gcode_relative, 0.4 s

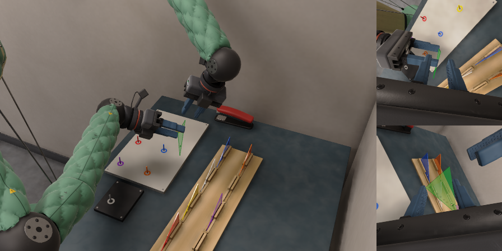R 691 -192 151, 91 -7 -41, 31 -53 79, 49. L 734 -194 225, -37 26 -89, 91 -10 -41, 30. Camera 591 -1094 931, 11 76 -64, 99 -15 -1

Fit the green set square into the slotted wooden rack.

T1 G91 G1 X-0.8 Y0.3 Z1.1 A0.0 B0.0 C0.0 S39.3
T2 G91 G1 X-1.4 Y0.4 Z-8.2 A0.1 B0.1 C0.8 S30.2
